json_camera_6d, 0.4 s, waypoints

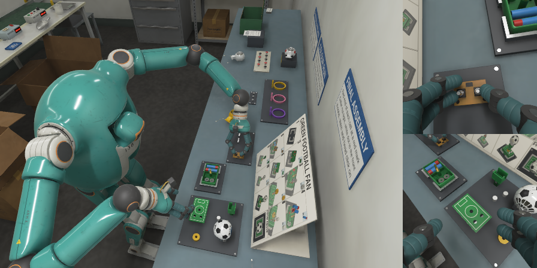R -65 222 883, 55 23 80, 60 55 -57, 68, tips 0 -43 146, 12 42 146, -12 42 146. L 162 76 1163, -1 97 24, -91 -11 40, 23, tips 0 21 145, 12 -17 146, -12 -22 147. Base. Camera 936, -6 -70 -72
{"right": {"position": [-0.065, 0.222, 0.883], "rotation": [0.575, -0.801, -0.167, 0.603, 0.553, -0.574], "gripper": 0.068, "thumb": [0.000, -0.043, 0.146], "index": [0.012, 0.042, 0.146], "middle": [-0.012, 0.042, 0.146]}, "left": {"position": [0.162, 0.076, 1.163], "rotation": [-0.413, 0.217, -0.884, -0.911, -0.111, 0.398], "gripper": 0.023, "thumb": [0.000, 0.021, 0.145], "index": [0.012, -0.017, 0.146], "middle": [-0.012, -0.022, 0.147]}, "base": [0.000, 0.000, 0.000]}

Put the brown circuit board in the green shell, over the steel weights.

{"right": {"position": [-0.064, 0.222, 0.882], "rotation": [0.576, -0.801, -0.167, 0.603, 0.553, -0.574], "gripper": 0.068, "thumb": [0.000, -0.043, 0.146], "index": [0.012, 0.042, 0.147], "middle": [-0.012, 0.042, 0.147]}, "left": {"position": [0.159, 0.049, 1.135], "rotation": [-0.413, 0.217, -0.885, -0.911, -0.112, 0.398], "gripper": 0.006, "thumb": [0.000, 0.016, 0.144], "index": [0.012, -0.016, 0.146], "middle": [-0.012, -0.015, 0.145]}, "base": [0.000, 0.000, 0.000]}
